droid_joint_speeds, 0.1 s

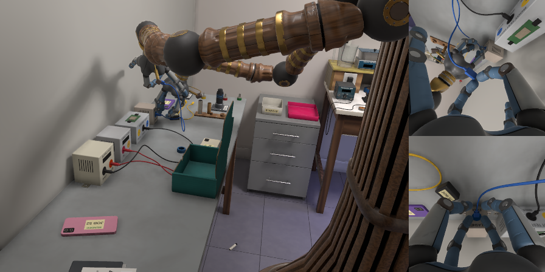R joints 72 41 -75 91 36 -79 -35, 736 -485 865, 38 -1 -93, 67 69 27, 35, tips 0 -27 179, 27 0 179, 0 28 179, -28 0 179. L joints -3 72 -81 64 85 -52 -51, 737 -361 1046, 6 -64 -77, 37 73 -58, 2, tips 0 13 164, 133 0 167, 0 -8 160, -133 0 168. Torso joints 441. Base. Camera 329 1040 1465, 13 -90 -42, -98 -17 5

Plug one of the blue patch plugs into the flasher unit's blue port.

[-0.04, 0.12, 0.13, 0.22, 0.10, -0.28, 0.09, 0.82, 0.000, 0.000, 0.000, 0.000, 0.000, 0.000, 0.000, 0.000, 0.000, 0.000, 0.000, 0.000, 0.00, 0.00, 0.00, -0.01, 0.00, 0.00, -0.01, 1.00, 0.000, 0.000, 0.000, 0.000, 0.000, 0.000, 0.000, 0.000, 0.000, 0.000, 0.000, 0.000, -0.001, 0.000, 0.000, 0.00]
